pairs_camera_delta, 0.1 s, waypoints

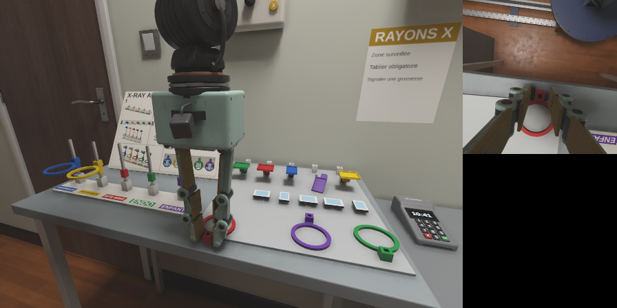R -43 135 387, 1 95 30, -95 -9 31, 32. Camera 284, -1 -95 -31

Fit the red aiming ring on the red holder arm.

position x=+0 y=-1 z=+0 grip=-32
